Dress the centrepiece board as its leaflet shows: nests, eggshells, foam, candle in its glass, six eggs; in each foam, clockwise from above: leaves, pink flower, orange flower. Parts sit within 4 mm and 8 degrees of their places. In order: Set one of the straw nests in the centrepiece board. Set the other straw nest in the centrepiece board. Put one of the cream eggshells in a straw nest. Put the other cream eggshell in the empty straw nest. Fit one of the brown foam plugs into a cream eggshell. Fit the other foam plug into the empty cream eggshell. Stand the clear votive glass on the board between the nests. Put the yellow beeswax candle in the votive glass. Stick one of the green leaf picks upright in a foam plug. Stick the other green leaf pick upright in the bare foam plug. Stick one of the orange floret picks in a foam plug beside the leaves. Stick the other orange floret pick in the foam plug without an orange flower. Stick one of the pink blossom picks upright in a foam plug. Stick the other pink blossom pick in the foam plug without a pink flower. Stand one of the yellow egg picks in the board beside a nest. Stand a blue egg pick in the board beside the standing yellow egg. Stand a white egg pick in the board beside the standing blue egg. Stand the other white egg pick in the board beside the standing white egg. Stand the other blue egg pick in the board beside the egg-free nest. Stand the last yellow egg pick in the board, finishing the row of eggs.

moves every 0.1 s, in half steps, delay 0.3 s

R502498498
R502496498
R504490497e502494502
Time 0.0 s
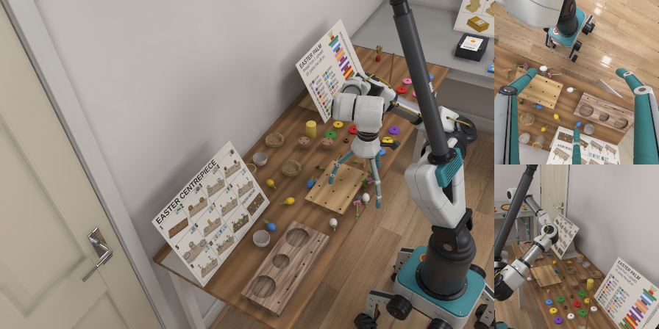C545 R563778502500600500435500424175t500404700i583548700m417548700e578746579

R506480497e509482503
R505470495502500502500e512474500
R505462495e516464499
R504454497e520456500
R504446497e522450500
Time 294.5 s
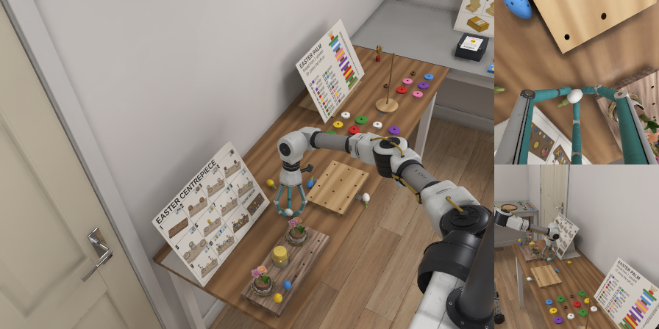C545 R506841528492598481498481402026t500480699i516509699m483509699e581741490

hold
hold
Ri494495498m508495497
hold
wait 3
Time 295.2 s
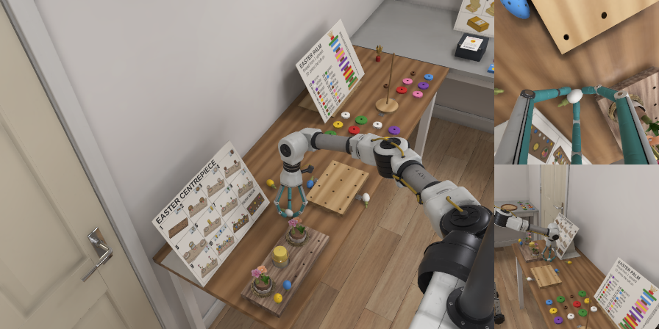C545 R506841528492598481498481402026t500480699i516509699m483510699e581741490

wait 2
Rt500503499i496498499m504497499
Rt500501500i500500501m500500501
Rt500499500i501500500m499501500
Rt500498500i502501500m499501500
Rt500497500i502501499m498501499
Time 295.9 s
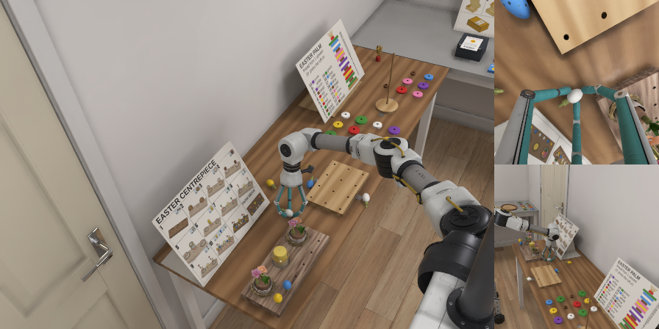C545 R506841528492598481498481402027t500480699i517509700m483510699e581741490

R501496496t500497500i502501500m498501500
Rt500496500i503502500m497501500
Rt500496500i502501500m498501500
hold
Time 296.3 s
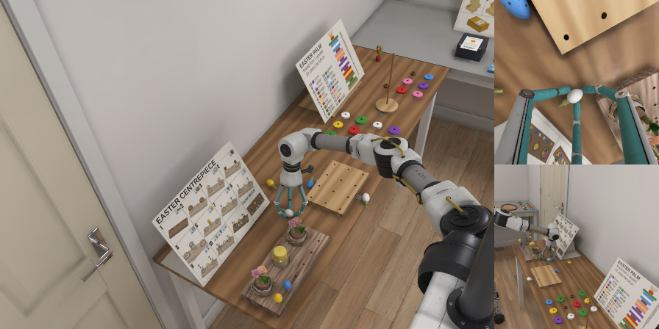C545 R506841528492598481498481402032t500477699i519510699m481511699e581741490

Rt500498500
R502492498
R502484498
R502472498t500501500i502501500
R501460496m499500500
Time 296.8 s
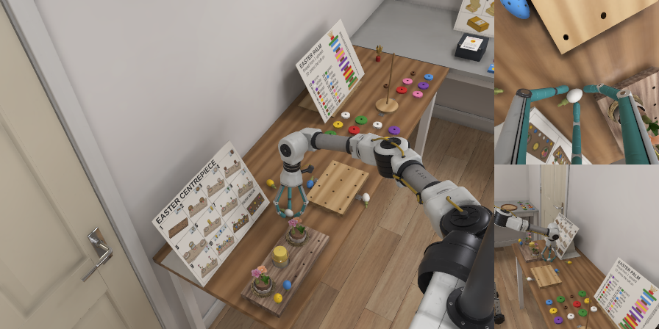C545 R506841528492598482498481402037t500473699i521511699m479512699e581741490

R501458496i501501500m499501500
R501462496
R501474496i500501500
hold
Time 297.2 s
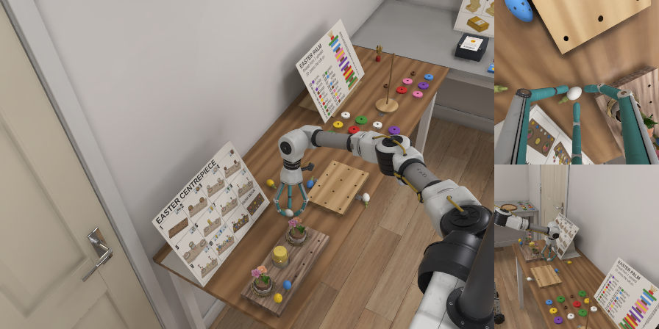C545 R506835528492598482498481402038t500474699i522512699m478512699e583738491

hold
hold
R501482492504502501500
R504468487513508504500
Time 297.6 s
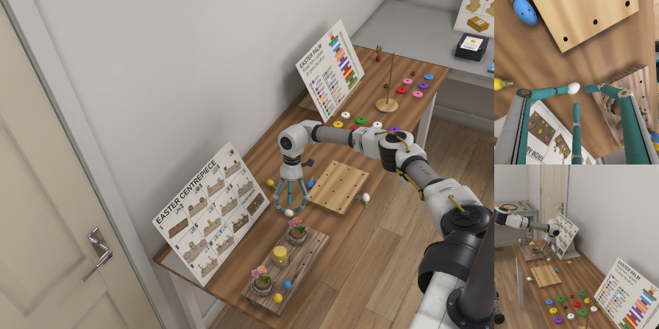C545 R507832528492598482498481402039t500474699i522513699m478513699e584737492

R506454479524518512500
R509452468536524520500
R506464464539528524500
R498484466537526524500
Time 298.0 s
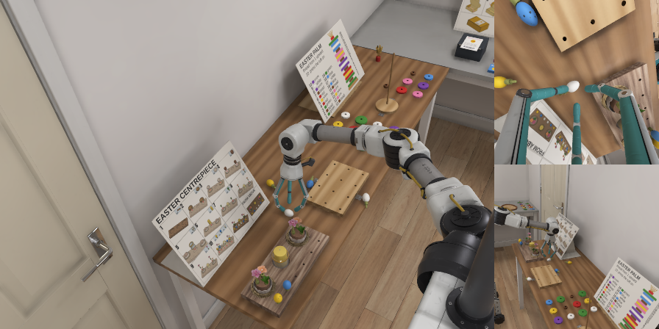C545 R507828527489599489494488401039t500474699i522513699m478513699e591734493

R490506477526520520500
R488522490
R493522497
hold
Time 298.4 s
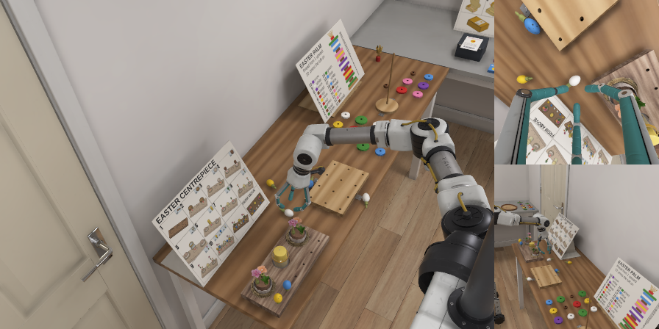C545 R506825524475596514479509403039t500474699i522513699m478513699e607729494

hold
hold
hold
hold
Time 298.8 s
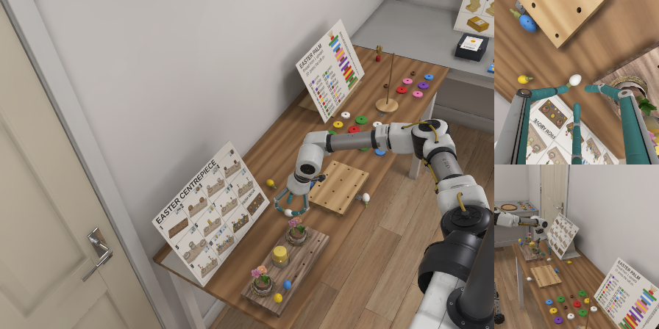C545 R505828524474595516477510403039t500474699i522513699m478513699e607730494

hold
R509512505
R514526512
R517540515
R513540514500498502500
R504538510
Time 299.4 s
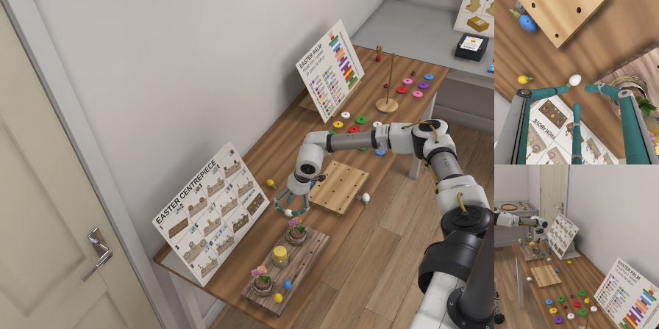C545 R506830525474595516477510403039t500474699i522513699m478513699e607731494

R497534507
R494524503
R496516501
R498508498
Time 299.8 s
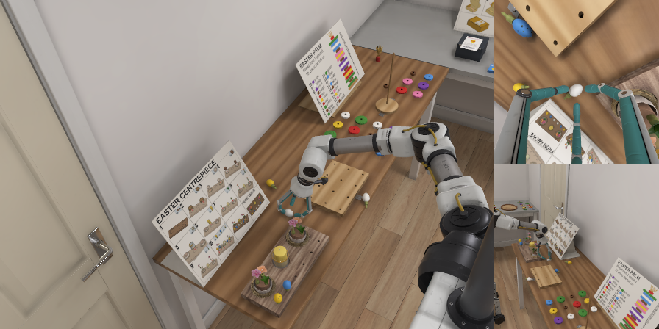C545 R507837527473595516478510403039t500474699i522513699m478513699e606734493

hold
R499498496
hold
hold
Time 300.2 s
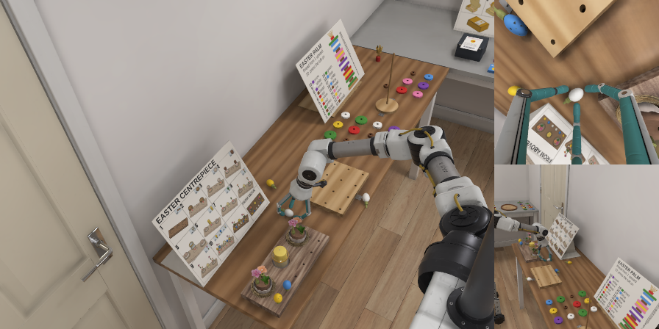C545 R506840528473595516478510403038t500474699i522512699m478513699e605735493

Rt500504500i497498500m503498500
hold
Ri496498500m503498500
Rt500504500i496498500m503498500
Rm503498500
Rt500504500i497498500m503498500
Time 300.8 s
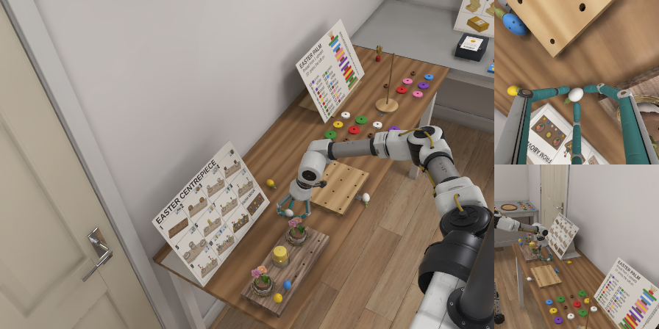C545 R506840528473595516478510403032t500478699i519511699m480512699e605735493

Rt500499500i496498500m504498500
Rt500501500i498499500m502499500
Rt500505499i494496498m507496498
Rt500510497i491495496m509494496
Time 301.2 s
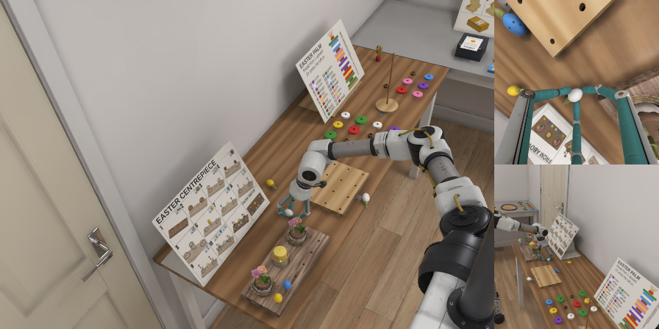C545 R506840528473595516478510403026t500481699i516509699m483510699e605735493

R500492498
R502484498i491495497m509493497
R500472498t500508498i492494497
R501464496
